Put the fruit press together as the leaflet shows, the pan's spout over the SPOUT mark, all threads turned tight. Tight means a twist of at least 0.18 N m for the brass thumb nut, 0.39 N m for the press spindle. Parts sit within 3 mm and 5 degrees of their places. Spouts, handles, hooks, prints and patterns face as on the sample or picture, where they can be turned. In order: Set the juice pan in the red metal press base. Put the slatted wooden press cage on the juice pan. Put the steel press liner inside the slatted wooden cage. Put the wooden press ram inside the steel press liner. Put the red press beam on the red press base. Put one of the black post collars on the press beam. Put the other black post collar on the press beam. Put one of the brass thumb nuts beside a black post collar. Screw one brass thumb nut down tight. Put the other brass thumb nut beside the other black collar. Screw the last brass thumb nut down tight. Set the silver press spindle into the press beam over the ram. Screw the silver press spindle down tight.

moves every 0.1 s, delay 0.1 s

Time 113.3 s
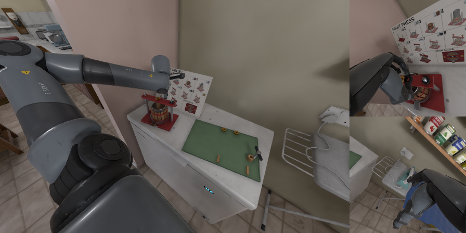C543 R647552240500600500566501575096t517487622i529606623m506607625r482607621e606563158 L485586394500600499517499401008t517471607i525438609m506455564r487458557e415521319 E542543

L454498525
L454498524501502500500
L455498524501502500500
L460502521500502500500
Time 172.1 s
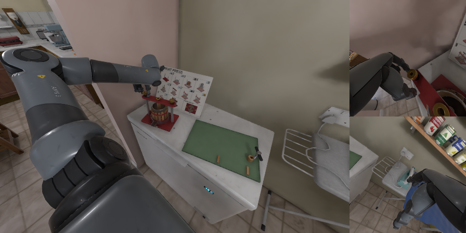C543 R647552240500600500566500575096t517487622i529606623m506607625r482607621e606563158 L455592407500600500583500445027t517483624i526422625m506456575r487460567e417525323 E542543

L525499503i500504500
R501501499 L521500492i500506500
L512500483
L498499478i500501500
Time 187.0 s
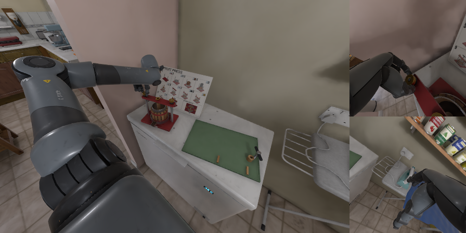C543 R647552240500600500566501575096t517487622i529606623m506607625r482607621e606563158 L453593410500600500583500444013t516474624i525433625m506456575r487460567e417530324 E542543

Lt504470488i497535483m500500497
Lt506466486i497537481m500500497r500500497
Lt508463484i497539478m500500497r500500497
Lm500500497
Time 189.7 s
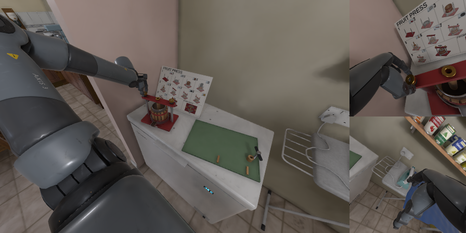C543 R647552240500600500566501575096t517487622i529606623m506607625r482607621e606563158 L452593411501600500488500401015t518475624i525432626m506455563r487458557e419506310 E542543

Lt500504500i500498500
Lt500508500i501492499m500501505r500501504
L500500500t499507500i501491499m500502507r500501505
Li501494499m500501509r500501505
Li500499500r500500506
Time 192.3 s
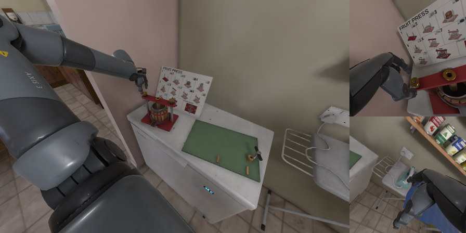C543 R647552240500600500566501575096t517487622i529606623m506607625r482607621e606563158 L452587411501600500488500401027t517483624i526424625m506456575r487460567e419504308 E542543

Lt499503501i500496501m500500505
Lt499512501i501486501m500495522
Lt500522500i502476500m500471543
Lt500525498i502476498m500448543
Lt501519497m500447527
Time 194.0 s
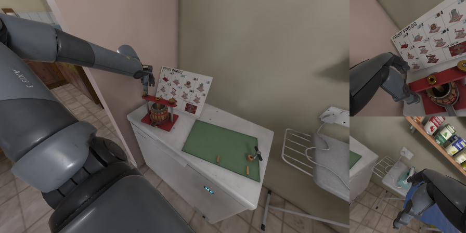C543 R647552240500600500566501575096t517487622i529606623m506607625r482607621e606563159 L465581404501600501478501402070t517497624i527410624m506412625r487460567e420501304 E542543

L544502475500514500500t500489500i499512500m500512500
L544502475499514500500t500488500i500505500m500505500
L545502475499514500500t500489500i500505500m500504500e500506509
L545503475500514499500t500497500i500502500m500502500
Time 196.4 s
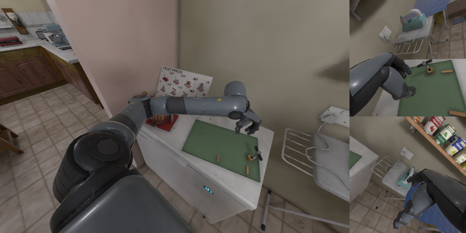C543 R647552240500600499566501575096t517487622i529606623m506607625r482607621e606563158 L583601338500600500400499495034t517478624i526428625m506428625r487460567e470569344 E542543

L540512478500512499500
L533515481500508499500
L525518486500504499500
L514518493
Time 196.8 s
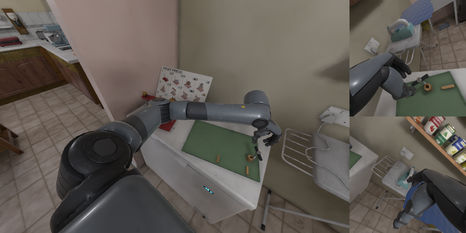C543 R647552240500600500566501575096t517487622i529606623m506607625r482607621e606563159 L600608328499600500401499512034t517478624i526428625m506428625r487460567e488571340 E542543

L504515498
L500509500
hold
hold
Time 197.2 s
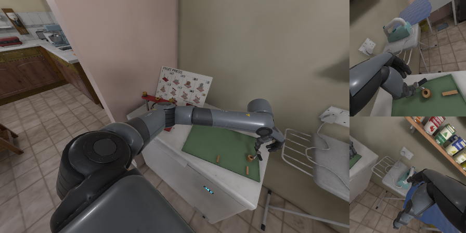C543 R647552240500600500566501575096t517487622i529606623m506607625r482607621e606563158 L604614326500600500401500513034t517478624i526428625m506428625r487460567e491574337 E542543

hold
L499509500
L498519500501500501500
L499521500
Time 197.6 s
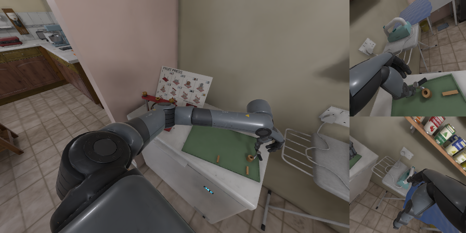C543 R647552240500600500566501575096t517487622i529606623m506607625r482607621e606563159 L604616326500600500401500513034t517478624i526428625m506428625r487460567e491575337 E542543

L500517501500500500500
L500515500
L500512499
hold
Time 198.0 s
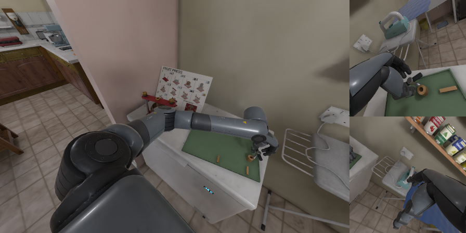C543 R647552240500600500566501575096t517487622i529606623m506607625r482607621e606563158 L604624326499600500401499513034t517478624i526428625m506428625r487460567e491578336 E542543

L499501500
hold
hold
Lt500496500i500504500m500503500
Lt500494500i499506500m500505500
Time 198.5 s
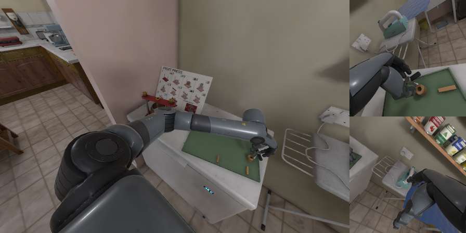C543 R647552240500600500566501575096t517487622i529606623m506607625r482607621e606563158 L604625326499600500401499513034t517478624i526428625m506428625r487460567e490579336 E542543

Li499506500m500505500
Lt500495500i499506500m500505500
Lt500496500i499506500m500505500
Lt500496500i499506500m500505500
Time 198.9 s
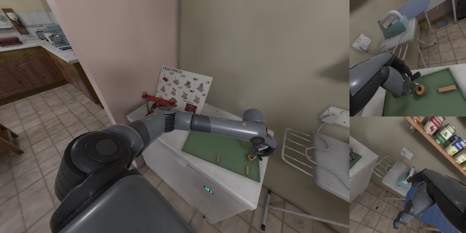C543 R647552240500600500566501575096t517487622i529606623m506607625r482607621e606563158 L604625326499600500401499513023t517473624i525434625m506434625r487460567e490579336 E542543

Lt500495500i499507500m500505500
Lt500495500i499507500m500505500
Lt500500499i500502499m500505500
Lt501495498i500504498m500502499
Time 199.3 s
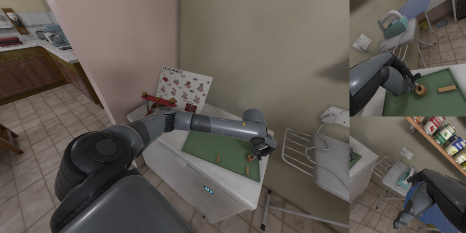C543 R647552240500600500566501575096t517487622i529606623m506607625r482607621e606563158 L604625326499600500401499513013t517469624i525440626m506439625r487460567e490579336 E542543

Lt501487496i499506497m500504497r500500498
Lt502480494i499509497m500506496r500500497
Lt502480494i499510497m500507497
Lr500500497
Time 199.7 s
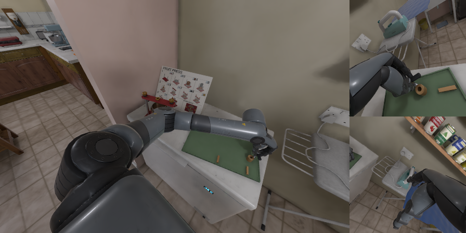C543 R647552240500600500566501575096t517487622i529606623m506607625r482607621e606563158 L604625326499600500401499513011t516468623i525441625m506440624r487460565e490579336 E542543

Li499511496m500508497r500500497
hold
Lr500500497
L500498500
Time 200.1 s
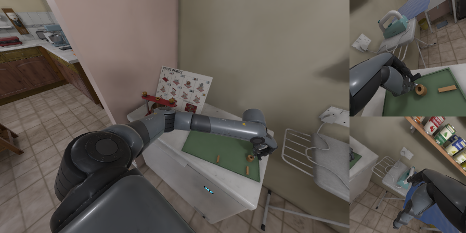C543 R647552240500600500566501575096t517487622i529606623m506607625r482607621e606563158 L604625326499600500401499513010t516467623i525441625m506440624r487460562e490579336 E542543

L500489500
L500477501r500499497
L498469501e500485507
L494467503e495484509
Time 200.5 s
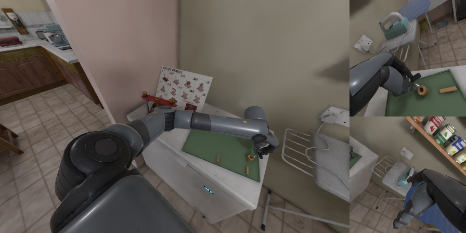C543 R647552240500600500566501575096t517487622i529606623m506607625r482607621e606563158 L604621326499600500401499513010t516468623i525441625m506440624r487459559e490577336 E542543

L484471509500498500500
L474476514500495500500m500508496r500498499
L466479519500491500500
L460479523500488500500
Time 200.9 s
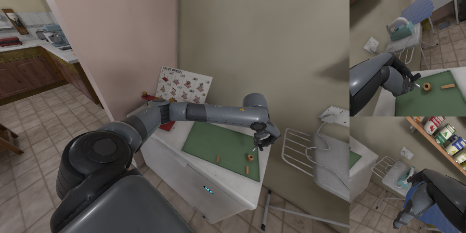C543 R647552240499600500566501575096t517487622i529606623m506607625r482607621e606563159 L597608330500600501400500510010t516467623i525441625m506440624r487458557e484571341 E542543

L458478525500487501500
L458478525500487501500
L459478524500487500500
L459479524499487500500
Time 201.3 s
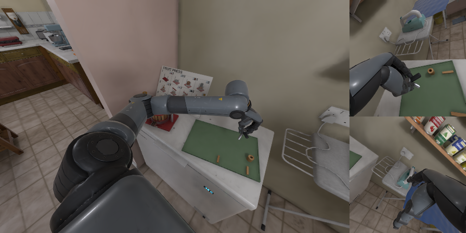C543 R647552240500600500566501575096t517487622i529606623m506607625r482607621e606563158 L579598341500600501400500490010t516468623i525442625m506440624r486457556e467568344 E542543

L458479524499487501500e460482499
L458478525500487501500e461478497
L458478525500487501500
L458479524500487501500
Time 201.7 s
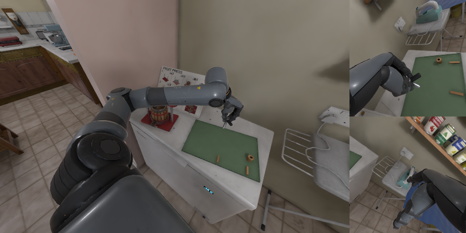C543 R647553240500600500566501575096t517487622i529606623m506607625r482607621e606563158 L561589351500600500404500471010t516468623i525442625m506440624r486457556e449561344 E542543

L459478524500487501500
L459478525500487501500
L459479525500487500500
L458479525500486500500
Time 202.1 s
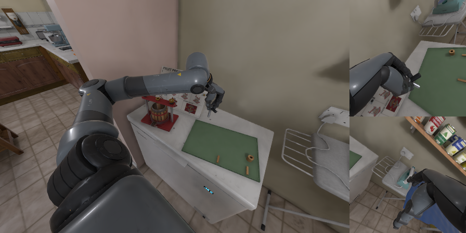C543 R647553240500600500566501575096t517487622i529606623m506607625r482607621e606563158 L542580362500600500412500452010t516468623i525442625m506440624r486457556e432550339 E542543

L457481525500486501500
L457483525499487501500e474446468
L458486524499488501500e483430459
L458488525500487501500e493431456
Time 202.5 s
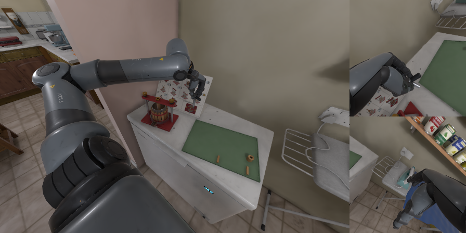C543 R647552240500600500566501575096t517487622i529606623m506607625r482607621e606563158 L523572373500600499424499435010t516468623i525442625m506440624r486457556e419532327 E542543

L457490526501487500500e499448461
L454492527501487500500
L453498528500486500500
L453502528500486500500
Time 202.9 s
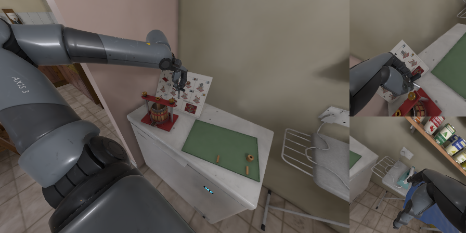C543 R647552240500600500566501575096t517487622i529606623m506607625r482607621e606563159 L504567385500600500437500422010t516468623i525442625m506440624r486457556e417508310 E542543

L454504527500487501500
L456505525500488501500
L463508522500490501500
L470512518500494501500
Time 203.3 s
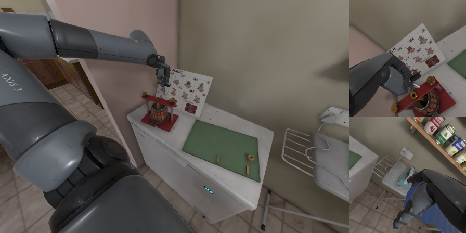C543 R647552240500600500566501575096t517487622i529606623m506607625r482607621e606563158 L484569396500600499454499411010t516468623i525442625m506440624r486457556e417504305 E542543

L481516511500497500500
L493516504
L499510500
hold
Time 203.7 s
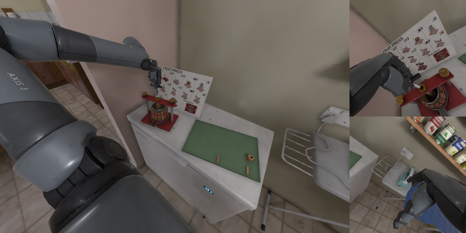C543 R647552240500600500566501575096t517487622i529606623m506607625r482607621e606563158 L475575401500600499460499408010t516468623i525442625m506440624r486457556e418504306 E542543

hold
Lt504482494
hold
L500501500
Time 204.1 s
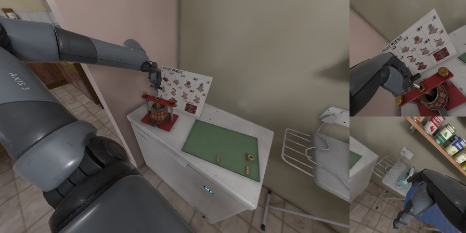C543 R647552240500600500566501575096t517487622i529606623m506607625r482607621e606563158 L475576402500600499460499408010t516468623i525441625m506440624r486457556e417504306 E542543

L500503500500499498500
L500505500
L500504500501499499500
L499505499
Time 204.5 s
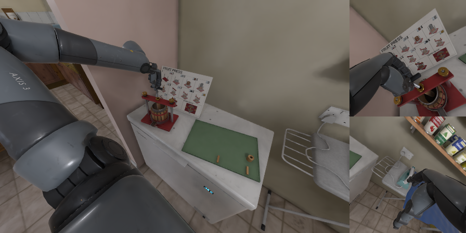C543 R647552240500600500566501575096t517487622i529606623m506607625r482607621e606563158 L475578402502600499461500408010t517468623i525441625m506441624r486457556e417505306 E542543

L500504499
L500504500
L500505500
L499505500
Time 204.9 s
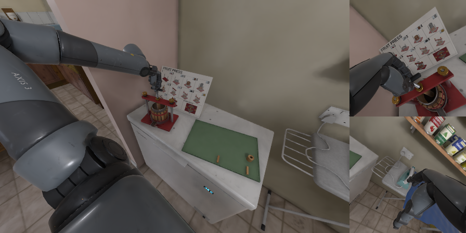C543 R647552240500600500566501575096t517487622i529606623m506607625r482607621e606563158 L475580402502600500461501408010t517468623i525441625m506441624r486457556e418504306 E542543

L500504500
L500504500
L499505500
L499507500
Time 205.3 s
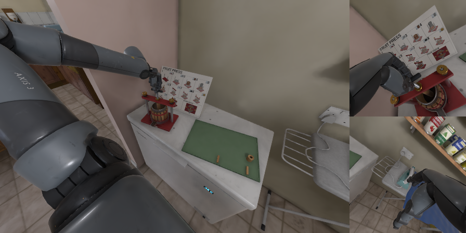C543 R647552240500600500566501575096t517487622i529606623m506607625r482607621e606563159 L475582402502600500461501408010t518468624i525442625m506441624r486457556e418505307 E542543

L499500501t501482494m500507497
hold
hold
hold
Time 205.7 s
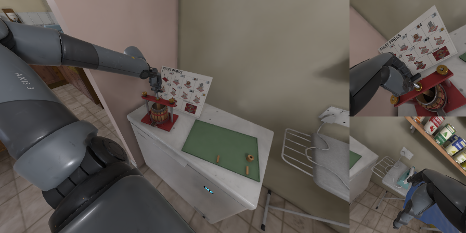C543 R647552240500600500566501575096t517487622i529606623m506607625r482607621e606563159 L475582402502600500461501408010t517468623i525442625m506441624r486457556e418505307 E542543

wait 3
L499499500
L499498500
L499497501
L499495500
hold
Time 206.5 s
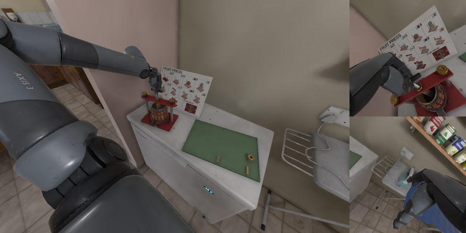C543 R647552240500600500566501575096t517487622i529606623m506607625r482607621e606563158 L475581401502600500461500408010t517468623i525441625m506441624r486457556e418505307 E542543

L499499499500500500500
L499499500
hold
hold
hold
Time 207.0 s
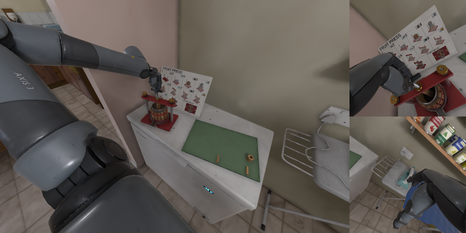C543 R647552240500600500566501575096t517487622i529606623m506607625r482607621e606563158 L475581401502600500461500408011t517468624i525441625m506440624r486457556e418505307 E542543

hold
L499499500t501483495i499510497m500506498
Lt500492498i500504499m500503499
Lt500501500i500499500m500499500
hold
Lt500502500i500499500m500499500
Lt500502500i500498500m500498500
Lt500504500i500496500m500496500
Lt500509500i501488499m500490500r500502504
L500500500t500513500i501485499m500486500r500503506
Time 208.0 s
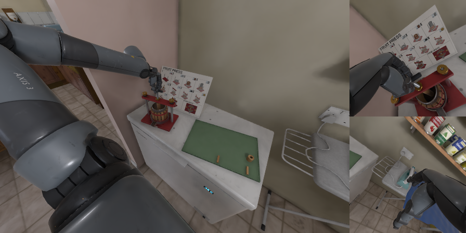C543 R647552240500600500566501575096t517487622i529606623m506607625r482607621e606563158 L475581402502600500461500408019t517472624i525437625m506436624r486457556e418505307 E542543

Lt500516500i502483500m500483500r500502507
Lt500515500i501485500m500484500r500501506
Lr500500505
hold
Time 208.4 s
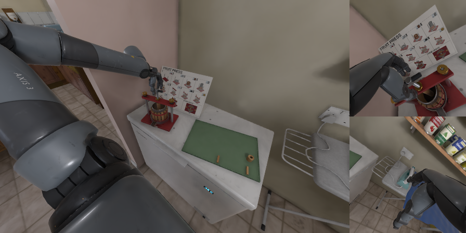C543 R647552240500600500566501575096t517487622i529606623m506607625r482607621e606563158 L475581402502600500461500408056t517489624i527417625m506417625r487460564e418505307 E542543

hold
hold
hold
L493502514500501500500
L488504529500502500500
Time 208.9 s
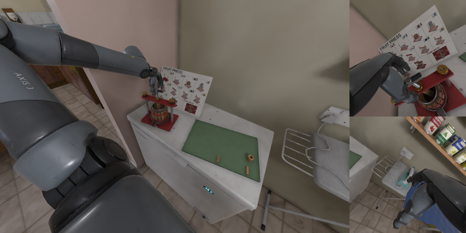C543 R647552240500600500566501575096t517487622i529606623m506607625r482607621e606563159 L474581402502600500461500408062t517493624i527414625m506414624r487459567e418505307 E542543

L496505533500502500500
L508503530500503500500
L519501521501503501500
L527499510501502501500t500496500
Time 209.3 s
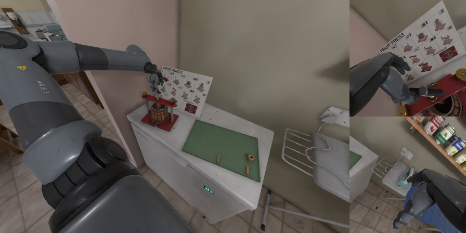C543 R647552240500600500566500575096t517487622i529606623m506607625r482607621e606563158 L474583415501600499457500410066t517496624i527414625m506414624r487459567e417516317 E542543

L529499496501502501500
L525500485501502500500t502495500
L515501475501502500500
L503501471500502500500t504499500
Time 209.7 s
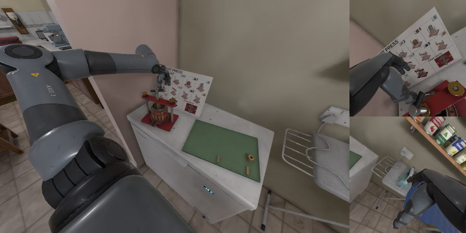C543 R647552240500600499566501575096t517487622i529606623m506607625r482607621e606563158 L485583413500600500454500411060t515490623i527414625m506414624r487459567e417523321 E542543

L489501474500502500500
L478501482500502500500t502504500
L473501495500502500500t501505500
L474501509499502500500t499506500
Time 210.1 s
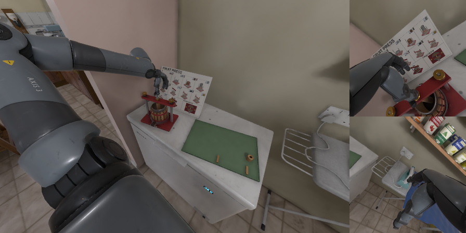C543 R647553240500600500566501575096t517487622i529606623m506607625r482607621e606563159 L479584404500600501451501413058t520488624i527414625m506414624r487459567e416511313 E542543

L482502521499502500500t497506500
L493502527500503500500t496505500
L506501526500503500500t496501500
L518500521500503500500t496498500
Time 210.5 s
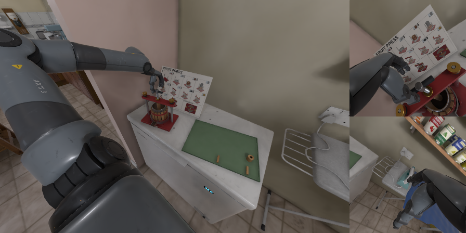C543 R647552240500600500566500575096t517487622i529606623m506607625r482607621e606563159 L474584412500600500448500415067t518498623i527414625m506414624r487459567e416515315 E542543

L526500509501503500500t497495500
L529500497501502500500t499494500
L525500483501502500500t501493500
R501500498 L516500474500502500500t504493501
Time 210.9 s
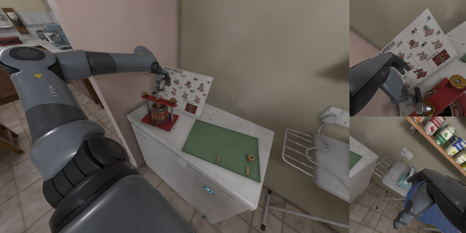C543 R647552240500600499566501575096t517487622i529606623m506607625r482607621e606563158 L484585414500600500445500417065t512495623i527414625m506414624r487459567e417524322 E542543

L501501471500502500500t505496501
L487501473500502500500t505500501
R499500500 L476502484t504503500
L472502497499502499500t502505500
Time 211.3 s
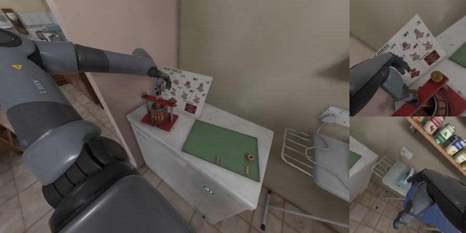C543 R647552240499600500566501575096t517487622i529606623m506607625r482607621e606563159 L483585404500600501442500419056t518487624i527414625m506414624r487459567e416515316 E542543

L475502511t500507500
L482501522500502500500t498507500
L495501527500503500500t496505499
L508500527500503500500t496502499
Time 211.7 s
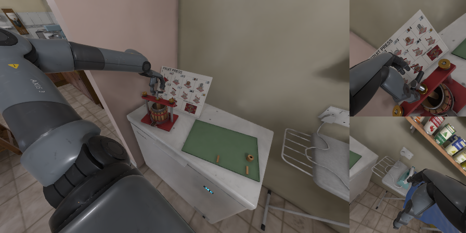C543 R647552240500600500566501575096t517487622i529606623m506607625r482607621e606563159 L474586409501600500440500420065t521495624i527414625m506414624r487459567e416514314 E542543

L520500519501503501500t496498499
L527501508501503500500t497495500
L527500494500502500500
R501500498 L524500481500502500500t501495501
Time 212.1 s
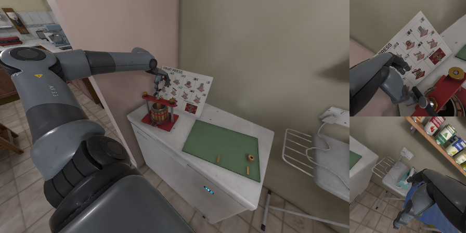C543 R647552240500600500566501575096t517487622i529606623m506607625r482607621e606563158 L483586415500600500436500423066t514497623i527414625m506414624r487459567e417525322 E542543

L513500473500502500500t503495501
L500501470500502500500t504497501
L486501475500502500500t504500500
R499500500 L476502484500502500500t504503500
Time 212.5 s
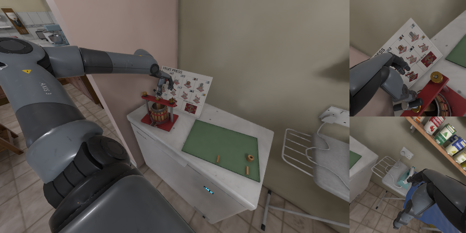C543 R647552240500600499566501575096t517487622i529606623m506607625r482607621e606563158 L486586405500600500433500426057t515488624i527414625m506414624r487459567e416520319 E542543

L473502499500502499500t502505500
R499499501 L475502512499502499500t500507500
L484502522499502500500t498507500
L495501528500503501500t497505500
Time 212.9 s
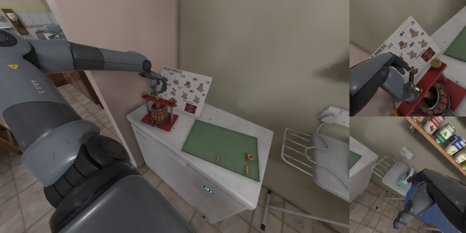C543 R647552240500600500566501575096t517487622i529606623m506607625r482607621e606563159 L476587406501600500431500428062t520492624i527414625m506414624r487459567e415515314 E542543

L509501526t496502500
L521501518500502500500t496498500
L527500505501503500500t497496500
L528500493501503500500t499494500
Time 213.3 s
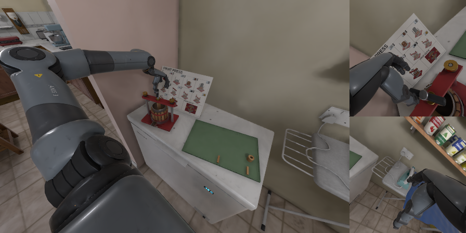C543 R647552240500600500566501575096t517487622i529606623m506607625r482607621e606563158 L481588415500600499428500430068t515499623i527414625m506414624r487459567e417525322 E542543

L522500480500502500500t501493500
R501500498 L512500472500502500500t503493500
L498501471500502500500t505496500
L484502475500502499500t505499500
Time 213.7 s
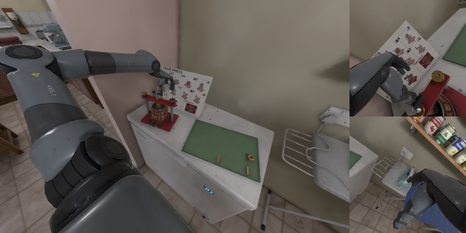C543 R647552240500600499566501575096t517487622i529606623m506607625r482607621e606563158 L488588406500600500425500433059t514489623i527414625m506414624r487459567e417523321 E542543

R499500500 L475502487500502499500t504502500
L471502500499502500500t502505501
L476502514499502500500t500506501
L485502522500502500500t498507500
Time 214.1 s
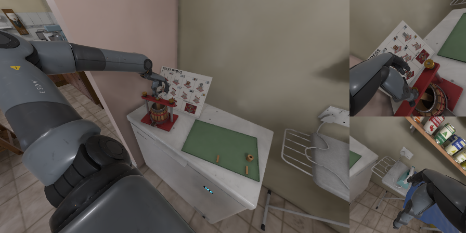C543 R647553240500600500566501575096t517487622i529606623m506607625r482607621e606563159 L478588403501600500423500436058t520489624i527414625m506414624r487459567e415516315 E542543

L492501516
L497500507t496502500
Lt496500500
hold
